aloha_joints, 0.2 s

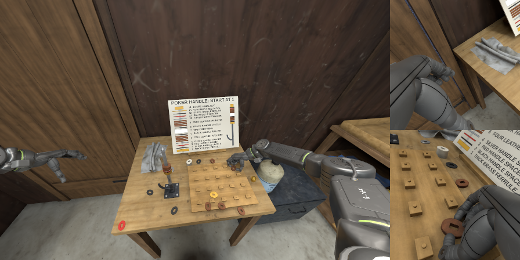R joints 61 56 -91 64 141 -51 -57, 513 -309 8, -27 34 -90, 74 67 2, 13, tips 15 19 90, 14 54 92, 5 36 62, -8 34 55, -18 33 50. L joints 110 78 -120 93 117 -44 -6, 521 370 202, -9 -33 -94, -97 26 0, 81, tips 13 10 103, 18 -89 104, 3 -90 105, -11 -90 102, -24 -88 86. Torso joints 719. Base. Camera 137 -17 621, 77 -16 -62, -21 -98 0
[1.922, 1.360, -2.093, 1.631, 2.048, -0.761, -0.107, 1.00, 0.013, 0.010, 0.103, 0.018, -0.089, 0.104, 0.003, -0.090, 0.105, -0.011, -0.090, 0.102, -0.024, -0.088, 0.086, 1.072, 0.983, -1.594, 1.110, 2.459, -0.889, -1.001, 0.17, 0.015, 0.019, 0.090, 0.014, 0.054, 0.092, 0.005, 0.036, 0.062, -0.008, 0.034, 0.055, -0.018, 0.033, 0.050, 0.719, 0.000, 0.000, 0.000]

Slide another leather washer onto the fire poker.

[1.922, 1.359, -2.093, 1.630, 2.048, -0.761, -0.107, 1.00, 0.013, 0.010, 0.103, 0.018, -0.089, 0.104, 0.003, -0.090, 0.105, -0.011, -0.090, 0.102, -0.024, -0.088, 0.086, 1.071, 0.984, -1.593, 1.112, 2.460, -0.888, -1.003, 0.00, 0.014, 0.024, 0.089, 0.015, 0.048, 0.089, 0.005, 0.036, 0.060, -0.008, 0.034, 0.053, -0.018, 0.033, 0.049, 0.719, 0.000, 0.000, 0.000]
